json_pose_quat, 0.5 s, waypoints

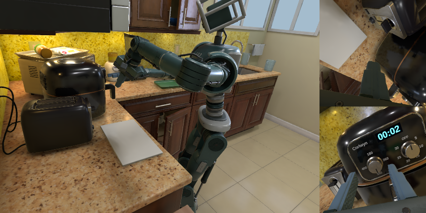R 599 -15 215, 70 71 1, 70 -69 -20, 52. L 471 261 263, 48 -14 -87, 82 -28 49, 0. Base. Camera 215 1058 549, 7 -90 -42, -99 -11 8
{"right": {"position": [0.599, -0.015, 0.215], "rotation": [0.338, -0.675, -0.205, -0.623], "gripper": 0.052}, "left": {"position": [0.471, 0.261, 0.263], "rotation": [0.202, 0.784, 0.565, 0.158], "gripper": 0.000}, "base": [0.000, 0.000, 0.000]}

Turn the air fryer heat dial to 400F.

{"right": {"position": [0.628, 0.009, 0.214], "rotation": [0.338, -0.672, -0.203, -0.626], "gripper": 0.041}, "left": {"position": [0.471, 0.261, 0.262], "rotation": [0.199, 0.786, 0.564, 0.155]}}
